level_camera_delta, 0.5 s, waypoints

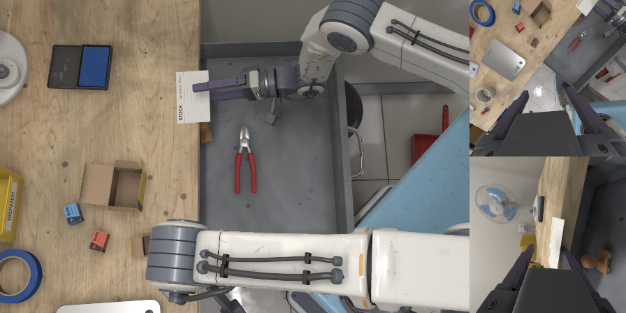R -118 1119 443, -98 20 -4, 20 98 1, 56. L -77 787 37, 0 100 0, 70 0 72, 80. Camera 1292, -4 97 25, 100 4 0

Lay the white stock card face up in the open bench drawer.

R500500500500500500445 L500500500
